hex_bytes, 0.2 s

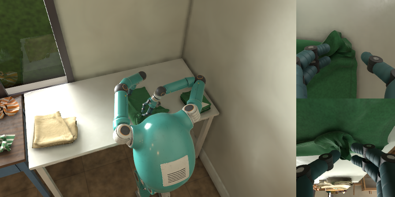R 22 1538 1176, -52 83 -21, 39 0 -92, 16, tips 0 -17 145, 12 16 146, -12 16 147. L -147 1540 1392, -63 78 -1, -38 -29 88, 50, tips 0 34 145, 12 -33 147, -12 -33 147. Base. Camera 1608, 3 76 65, 100 -4 0

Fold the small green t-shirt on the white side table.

7C27FA7987FA87B7FCDF380080080080080080080080080081D8177C27DB72381D9B2800800800800800800800800800800800800
